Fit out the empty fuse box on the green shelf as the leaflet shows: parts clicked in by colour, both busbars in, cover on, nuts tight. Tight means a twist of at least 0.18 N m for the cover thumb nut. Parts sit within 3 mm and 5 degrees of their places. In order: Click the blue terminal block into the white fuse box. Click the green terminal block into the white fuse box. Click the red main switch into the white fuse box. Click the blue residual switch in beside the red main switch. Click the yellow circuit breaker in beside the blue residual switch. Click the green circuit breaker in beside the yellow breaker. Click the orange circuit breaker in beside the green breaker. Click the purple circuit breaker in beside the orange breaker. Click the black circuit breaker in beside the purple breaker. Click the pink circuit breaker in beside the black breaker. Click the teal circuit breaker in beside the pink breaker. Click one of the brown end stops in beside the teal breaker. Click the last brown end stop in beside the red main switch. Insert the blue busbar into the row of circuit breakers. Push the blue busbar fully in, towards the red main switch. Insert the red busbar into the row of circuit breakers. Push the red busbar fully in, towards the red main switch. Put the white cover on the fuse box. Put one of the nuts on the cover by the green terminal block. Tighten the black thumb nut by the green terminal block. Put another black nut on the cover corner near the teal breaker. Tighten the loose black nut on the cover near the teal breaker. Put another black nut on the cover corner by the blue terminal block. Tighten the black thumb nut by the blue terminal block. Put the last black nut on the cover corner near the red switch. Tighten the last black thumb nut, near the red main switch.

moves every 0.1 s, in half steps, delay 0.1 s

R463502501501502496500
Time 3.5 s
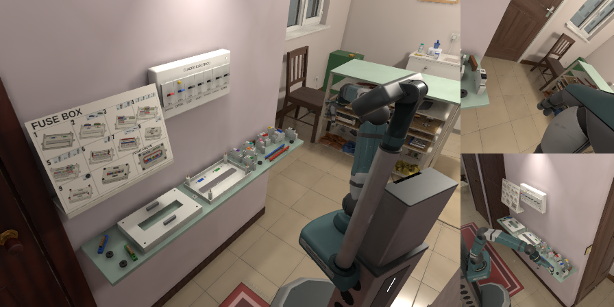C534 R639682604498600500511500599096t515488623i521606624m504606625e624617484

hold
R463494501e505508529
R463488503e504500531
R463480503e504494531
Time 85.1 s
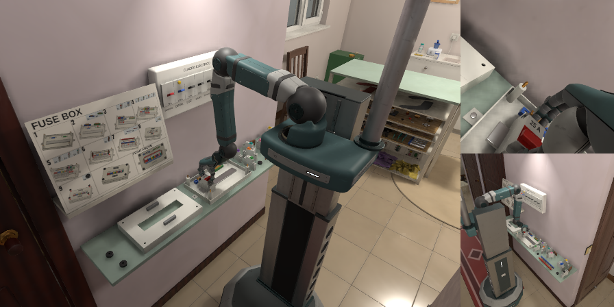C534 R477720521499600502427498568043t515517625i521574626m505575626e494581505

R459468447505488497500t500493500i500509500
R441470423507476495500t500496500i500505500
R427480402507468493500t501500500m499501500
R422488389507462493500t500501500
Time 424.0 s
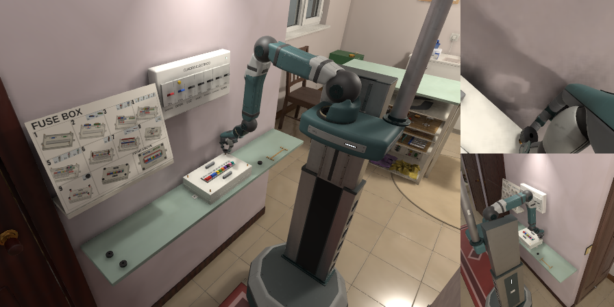C534 R498714574493600506425491566010t515527625i516560625m507545563e533578543

R480508478
hold
hold
hold
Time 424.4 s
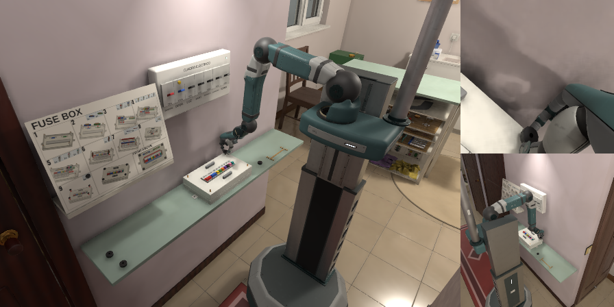C534 R498715574493600506425491566010t515527625i516560625m507545563e533579543

R482504478
R482508478
R482510478
R482506478500504500500
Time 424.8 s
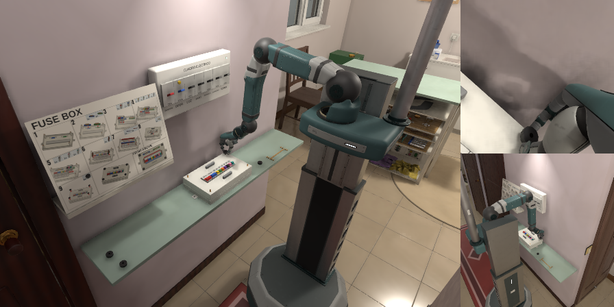C534 R498716574493600506425491566010t515527625i516560625m507545563e533580543

R483504480493516507500
R483502480485530515500
R485502481480538521500
R487502481481540525500
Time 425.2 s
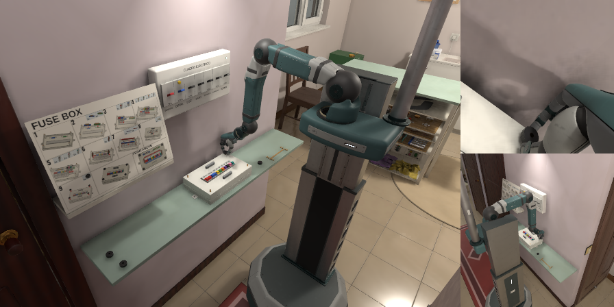C534 R498717574487599501433491574010t514528624i515561625m507545563e533581543

R487502481483540527500
R487504481484536528500
R485502481491524517500
hold
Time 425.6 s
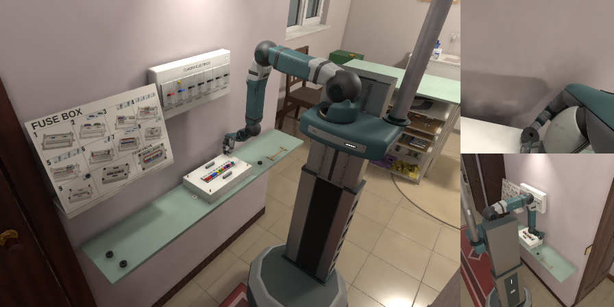C534 R499717574467594493457492590010t514528624i515561625m507545563e534584545

hold
Rt502512497i502487496
Rt501504499i501496499
R480502478t500499500i500501500
Rt500497500i500503500
Rt500495500i499505500
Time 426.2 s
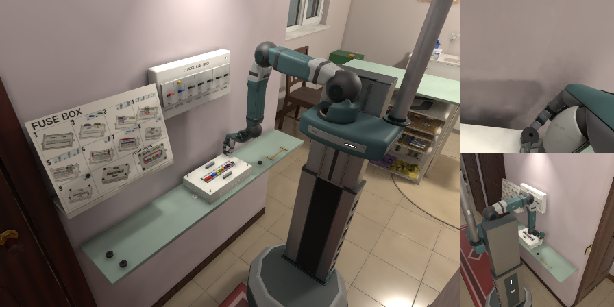C534 R499717574464593492461493592012t513526624i515563626m507545563e534584545

Rt501492500i500510500m500498503
Rt501496500i500508500m500497505
Rt501499500m499499509
Rt501501500m499500506
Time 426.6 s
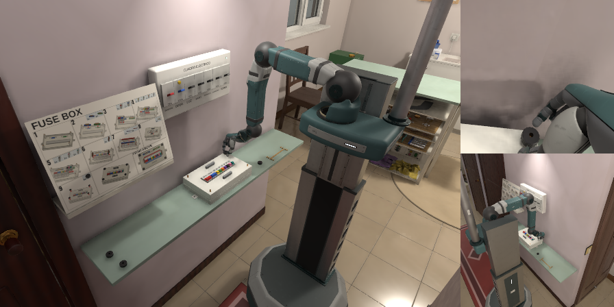C534 R499717574464593492461493592022t514520624i515572626m507542567e534584545

Rm499501505
Rm500500502
Rm500501502
R479502480503498496500
R478500477511482484500
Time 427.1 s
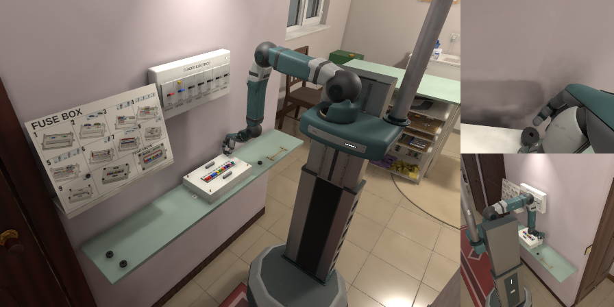C534 R499717574464593492461493592022t515521624i515573626m506543573e534584545

R476498475520464469500
R475498473527454465500
R475500473527454466500
R481502470517466473500
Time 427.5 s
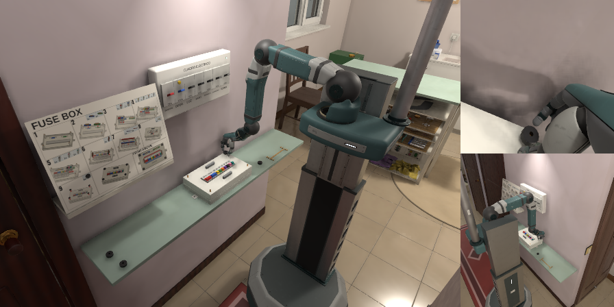C534 R499716574482598498439491579022t515521624i515573626m506544574e533581544

R490502466508480481500
R497502471502494488500
R500502480
R500504480500506498500i500497500
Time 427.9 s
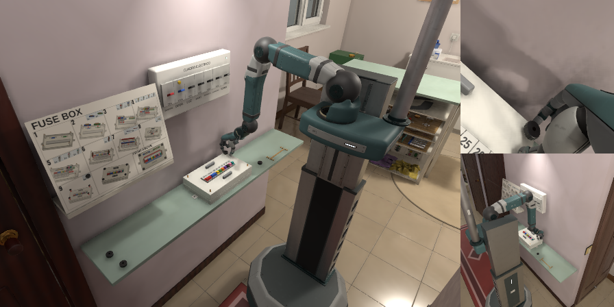C534 R501717572496600503425495566023t515521624i515575626m506544574e533579543

R500504480i500496499
R501504476i500494499
R499502471i500493499
R496502467i500493499
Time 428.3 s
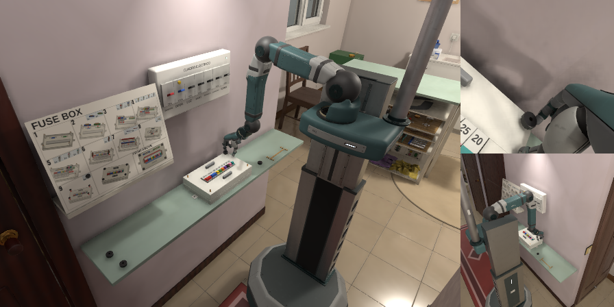C534 R505717572496600503427495568024t515521624i515576626m506544574e534579544

R491502464i501492499
R487502461
R482502458i502493499
R476504457502498498500
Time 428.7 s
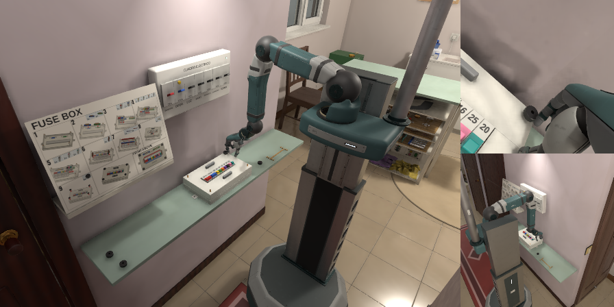C534 R507717570496600503427495568022t515521624i514572625m506544574e534578544

R470504457502496498500
R467504461502496498500i501501501
R464504465i500503501
R463502470500498498500i500504501
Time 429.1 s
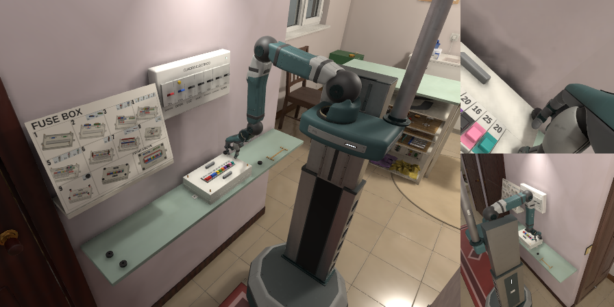C534 R506717566496600503425495566019t515521624i516566624m506544574e533578542

R462502474500498498500i499505501
R461502480i499506501
R462502485i499507501
R465502489i499508501
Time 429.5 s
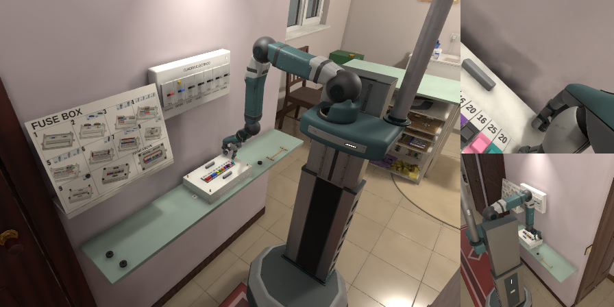C534 R503717565496600503423496564019t515521624i516567625m506544574e531579541

R471502494i499508501
R476502497502504498500i498508501
R480502498i498507501
R486502499502506498500i498506500
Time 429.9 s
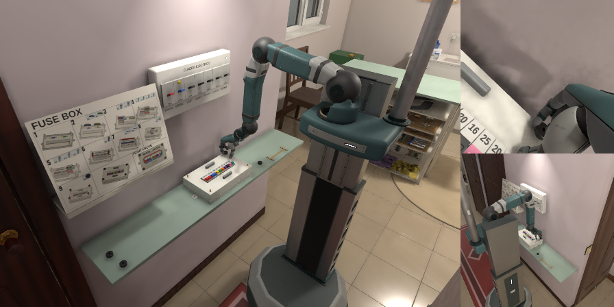C534 R500717567497600503423496564021t515521624i516572626m506544574e531579541

R492504498i498502500
R495504495502508498500i499499499
R498502491i499497499
R498502487502506498500i500495499
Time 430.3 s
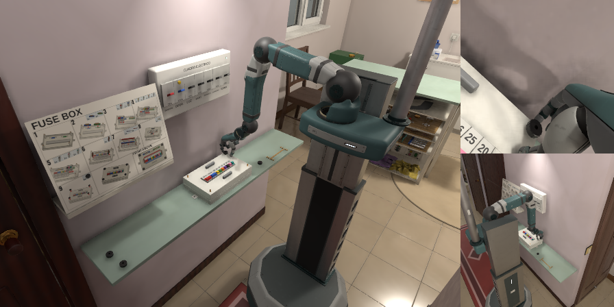C534 R501717571496600503425495566025t515521624i514578626m506544574e533579543

R499502484i500495500
R498502477500504498500i501493500
R495502473i501494500
R494502468i501493499
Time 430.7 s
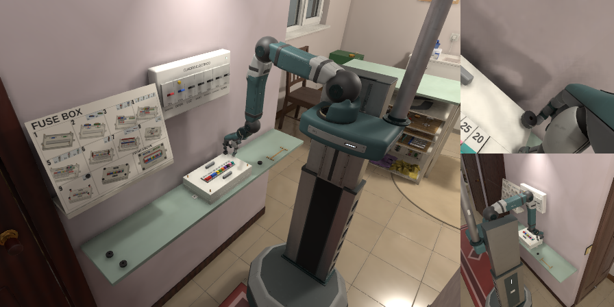C534 R505717572497600503427496568024t515521624i514576626m506544574e534579544

R493502464i501492499
R487502461
R482502458502498498500i502492499
R476502457
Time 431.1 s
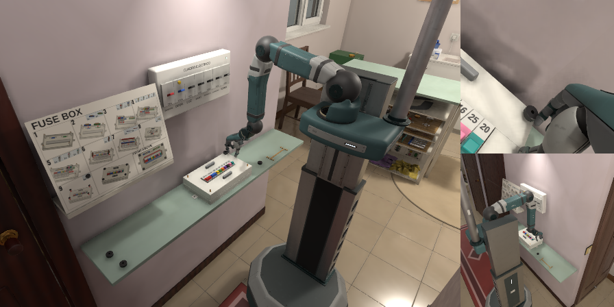C534 R507717570497600503427496568022t515521624i514573625m506544574e534578544

R471504458502498498500
R472504466502498498500i501500501
Ri500503501
Ri500504501
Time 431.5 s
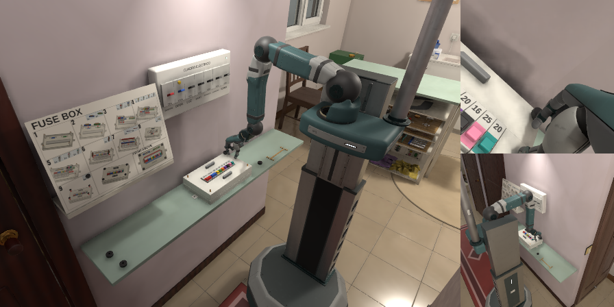C534 R506717567496600503425495566019t515521624i516567624m506544574e533579543

Ri499505501
R478502477i499505501
R472502474i499506501
R467502471502498498500i499507501
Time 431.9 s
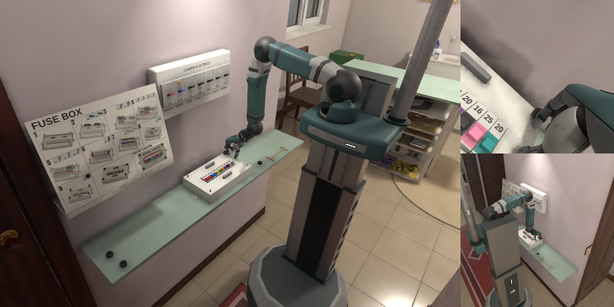C534 R506717566496600503425495566019t515521624i516568625m506544574e533579543

R463502472502498498500
R460504474502498498500i499508501
R459504480i499509500
R462502487i499510500
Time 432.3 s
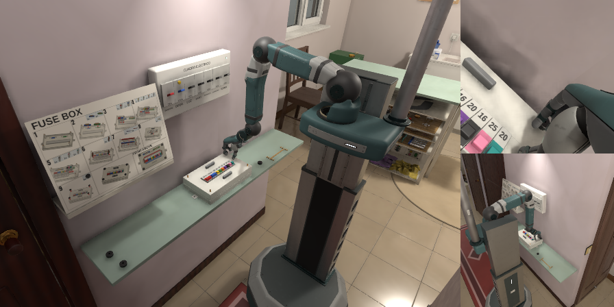C534 R503717565496600503423495564020t515521624i516568625m506544574e531579541

R465502491
R468502496i498510501
R474502497502504498500
R480502498
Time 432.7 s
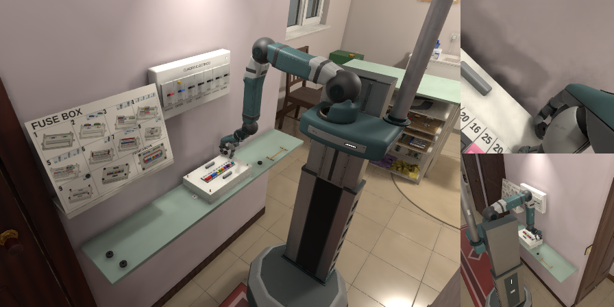C534 R500717567496600503423495564024t515521624i515576626m506544574e531579541

R486502497500506498500i499502500
R491502496500506498500i499499500
R493502495502506498500i500495500
R496502491502506498500i501493500
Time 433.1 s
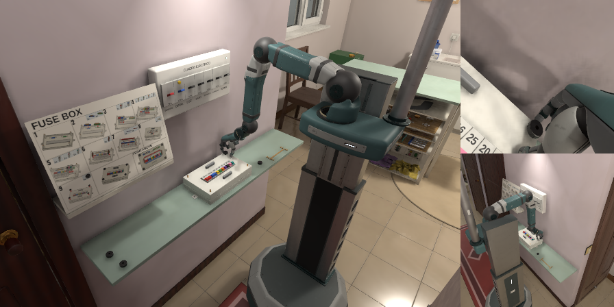C534 R501717571497600503425496566025t515521624i514579626m506544574e532579542

R499502485i501492499
R499502482502506498500i501493499
R498502477i501492499
R497502471i501492499
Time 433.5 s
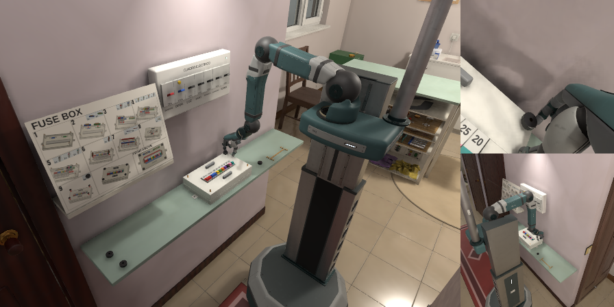C534 R504717573496600503427495568024t515521624i515576626m506544574e534579544

R494502466i501492499
R491502462i501492499
R488502459500500498500i501492499
R482502458500498498500
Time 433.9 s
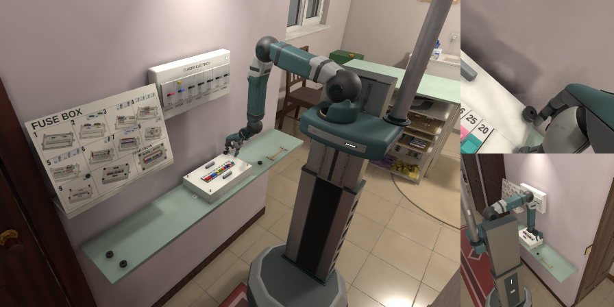C534 R507717571496600503427495568022t515521624i515572625m506544574e534579544

R476504457
R471504458502496498500
R467504461502496498500i501501500
R464502467502496498500i500503501
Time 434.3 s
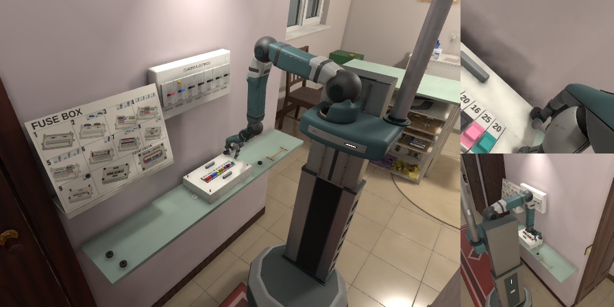C534 R506717567496600503425495566019t515521624i516566624m506544574e533579543

R463502470i499505501
R462502474502498498500i499507501
R461502478i499508501
R464502485i499508501
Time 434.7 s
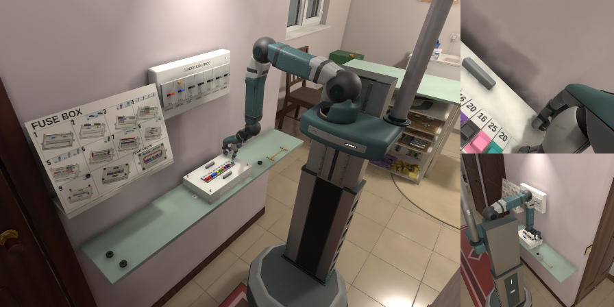C534 R503717565496600503423495564019t515521624i516567625m506544574e531579541

R467502490i499509501
R469502494
R474502497502504498500i498508501
R480502500i498507500
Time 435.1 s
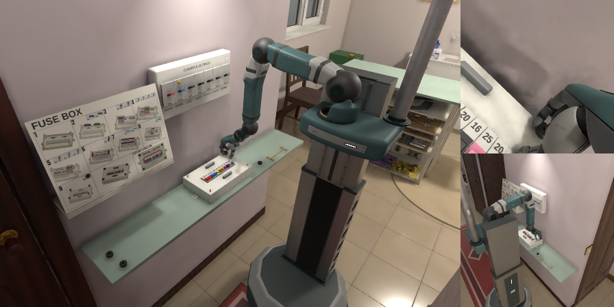C534 R500717567496600503423495564022t515521624i516572625m506544574e531579541

R486502499502506498500
R490502498500508498500i498501500
R495502495i499499500
R496502491502506498500i499496500
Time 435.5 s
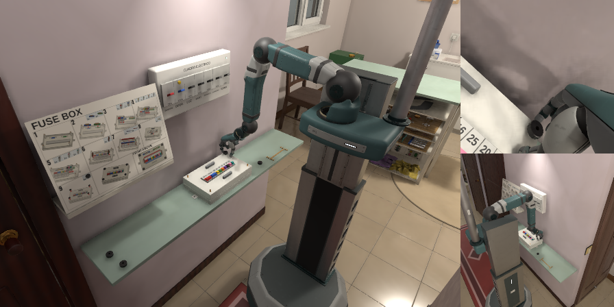C534 R501717571497600502425496566025t515521624i514579626m506544574e532579542

R498502487502506498500i500495500
R499502484i500494500
R498502477502504498500i501493499
R497502473i501493499
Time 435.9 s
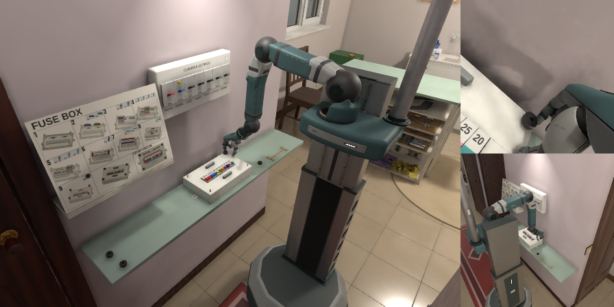C534 R504717572497600503426496568024t515521624i514576626m506544574e534579544

R494502468
R491502464i501493499
R487502461i502493499
R483502460500500498500i502493499
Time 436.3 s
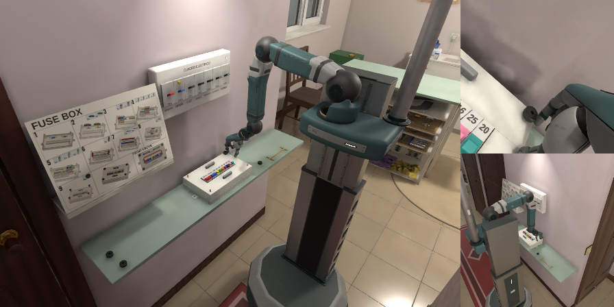C534 R507717571496600503427495568023t515521624i514574625m506544574e534579544

R479502463
R477504471502500498500
R476504475i501500501
Ri501501501
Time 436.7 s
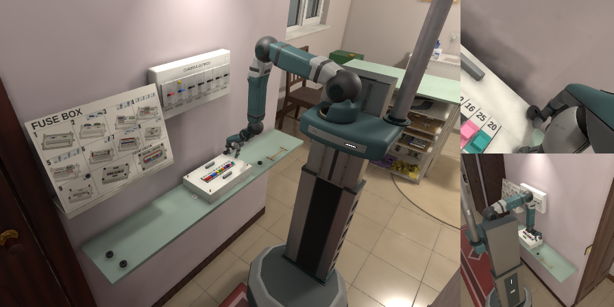C534 R507717568496600503426495568019t515521624i515568624m506544574e534579544

Ri500502501
R473504470502498498500i500503501
R470504464i500504501
R466504463500496498500i500505501
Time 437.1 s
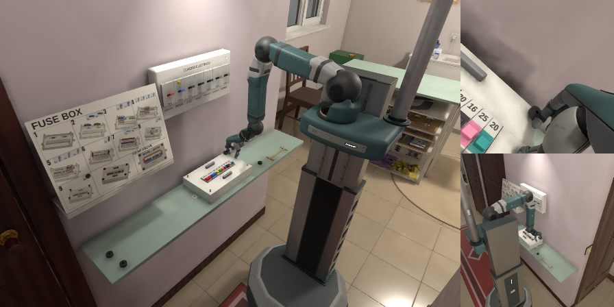C534 R507717567496600503426495567019t515521624i516567625m506544574e533579543

R464504467i500506501
R461502470502496498500i500507501
R460502474i500508501
R459502480i499508500
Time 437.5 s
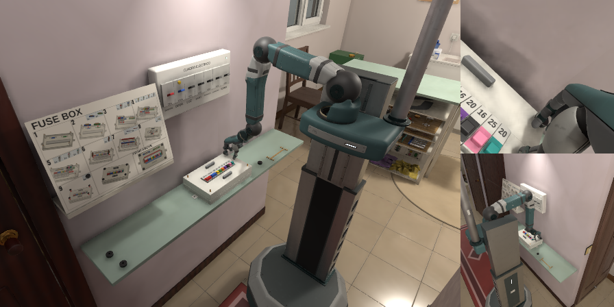C534 R504717565496600503424495564020t515521624i516569626m506544574e532579542

R460502486i499508500
R465502491i498509500
R469502494i498509501
R474502497i498507500
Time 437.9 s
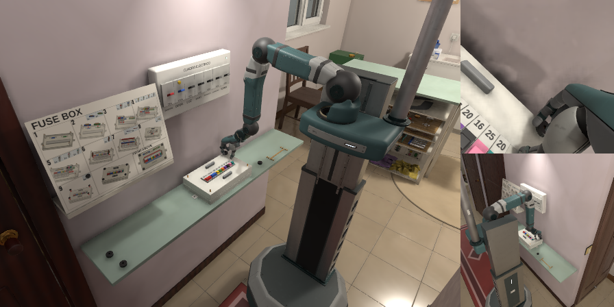C534 R501717566496600503423495564022t515521624i516572625m506544574e531579541

R480502500502504498500i498506500
R484502501502506498500
R488502498500506498500i499500500
R493502495500506498500i499497500
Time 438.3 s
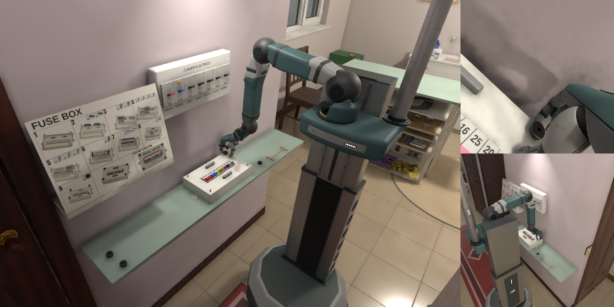C534 R500717570496600503424495565025t515521624i514579625m506544574e532580542

R496502491502506498500i500496500
R498502487502506500500i500495500
R499502482i500494500
R498502477502504498500i500493500
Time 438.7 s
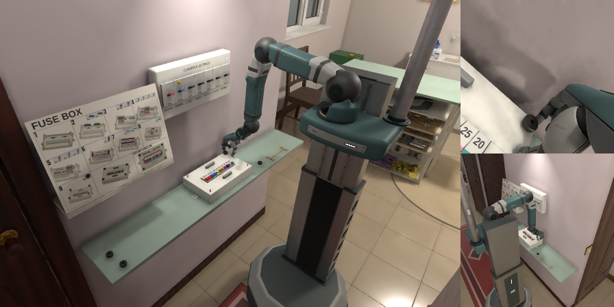C534 R504717572496600503426495568024t515521624i514577626m506544574e534579544

R497502473i501493500
R494502468i501493500
R491502464i501492499
R487502461500500498500i502492499
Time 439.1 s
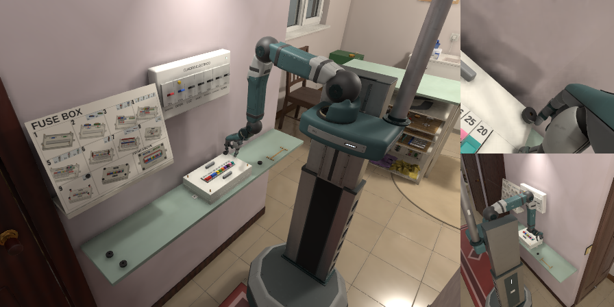C534 R507717571496600503427495568023t515521624i514575626m506544574e534579544

R482502458500498498500
R476502457
R469504459502496498500
R466504463502496498500i501501500
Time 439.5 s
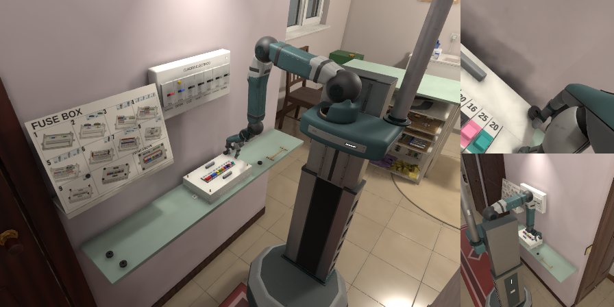C534 R507717567496600503426495567019t515521624i516567625m506544574e534579544

R466502467502496498500i500503500
R463502470i500504500
R462502474502498498500i499505501
R461502478i499506501
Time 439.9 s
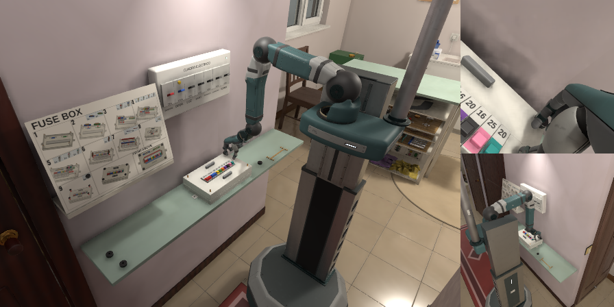C534 R504717565496600503424495564019t515521624i516567624m506544574e532579542

R465502483i499507501
R467502490i498508501
R471502494i498508501
R474502497502504498500i498509501
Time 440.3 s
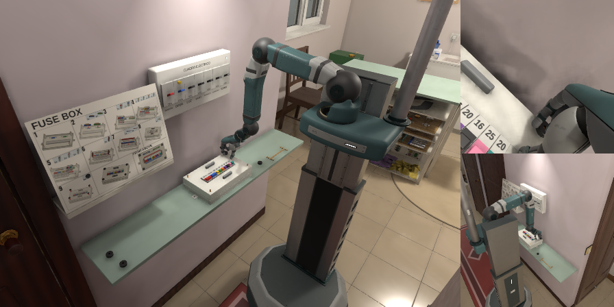C534 R501717566496600503423495564020t515521624i516569625m506544574e531579541

R480502500
R483502505502506498500i498508501
R485502505i497505500
R478500500511494494500i498501500
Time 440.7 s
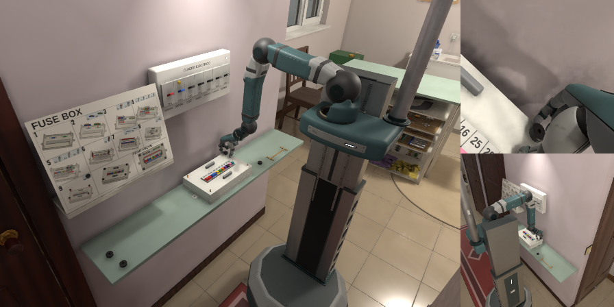C534 R500717570496600503424495565024t515521624i515577626m506544574e532580542

R469498492522478490500i500496500
R471500482530464483500i501495500
R476502475534456480500
R479504472536456481500
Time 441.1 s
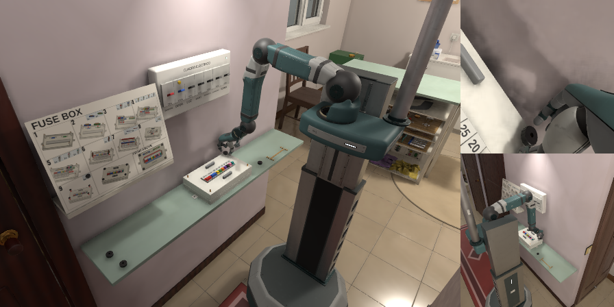C534 R498717573502598518412493547023t515521624i515574626m506544574e532580542

R481504470536462484500
R481504472522478490500
R482504476509492496500
hold
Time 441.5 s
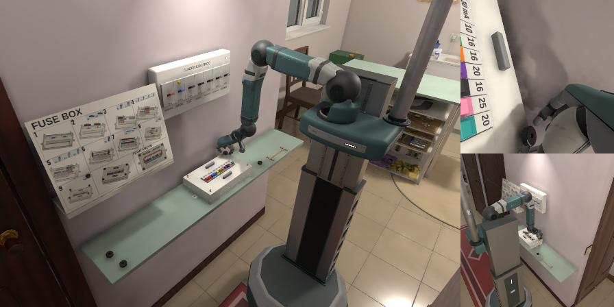C534 R498717573504593537403494524022t515521624i515573626m506544574e530582540

hold
Rt500505500i500493500
hold
Ri500492499
Rt500504500i501492499
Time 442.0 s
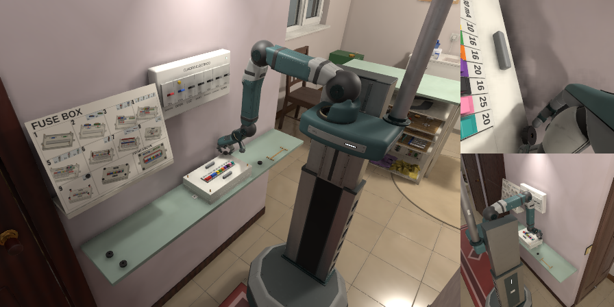C534 R498717573504593538403494524017t515525624i515569626m506544574e530582540

Rt500504500i501493500
Rt500505500i500499500
Rt500504499i500495499
Rt501513496i502487495m500500498
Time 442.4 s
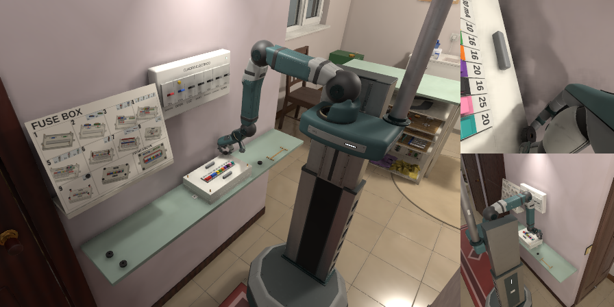C534 R498717573504593538403494524011t515528625i515564626m506544574e530582540

Rt502520493i504478492m500500497
Rt502522492i504477490m500500497
Rt502523492i504477491m500500497
Rm500500497
